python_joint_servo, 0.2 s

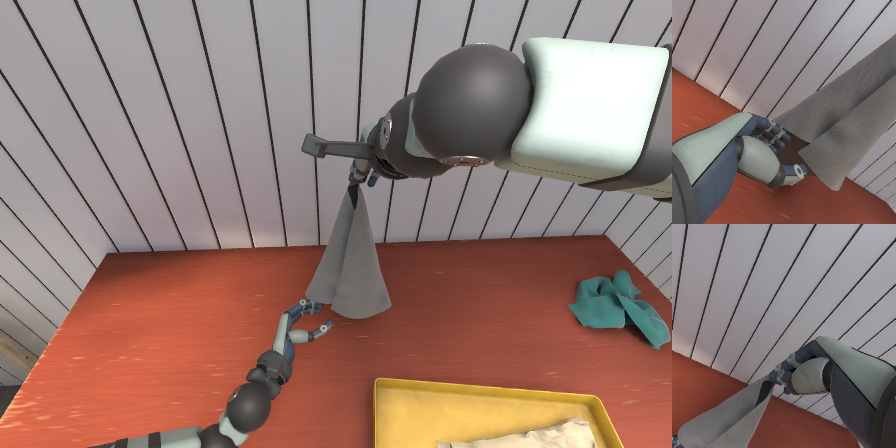R joints 145 23 72 107 69 3 12, 525 -55 1280, 29 26 -92, 95 -22 24, 0, tips 11 43 101, 18 37 104, 3 44 106, -11 38 102. L joints 38 38 88 109 -48 21 -53, 493 3 978, 40 -92 -3, -92 -40 0, 36, tips 13 -16 104, 18 -64 105, 3 -64 105, -11 -64 102. Torso joints 801. Base. Head -3 42. Camera 138 -4 1541, 74 -4 -67, -5 -100 0
right.servo_j([2.539, 0.402, 1.258, 1.862, 1.206, 0.046, 0.213])
right.gripper.move(0.000)
right.move_thumb(0.011, 0.043, 0.101)
right.move_index(0.018, 0.037, 0.104)
right.move_middle(0.003, 0.044, 0.106)
right.move_ring(-0.011, 0.038, 0.102)
left.servo_j([0.672, 0.667, 1.532, 1.902, -0.839, 0.364, -0.932])
left.gripper.move(0.036)
left.move_thumb(0.013, -0.016, 0.104)
left.move_index(0.018, -0.064, 0.105)
left.move_middle(0.003, -0.064, 0.105)
left.move_ring(-0.011, -0.064, 0.102)
torso.move(0.801)
base.move(0.000, 0.000, 0.000)
head.move(-0.054, 0.732)

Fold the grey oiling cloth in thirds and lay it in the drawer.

right.move_thumb(0.018, 0.072, 0.080)
right.move_index(0.015, 0.017, 0.091)
right.move_middle(0.004, 0.031, 0.099)
right.move_ring(-0.011, 0.039, 0.102)
left.servo_j([0.702, 0.663, 1.532, 1.873, -0.785, 0.346, -0.881])
left.move_thumb(0.013, -0.015, 0.104)
head.move(-0.055, 0.732)
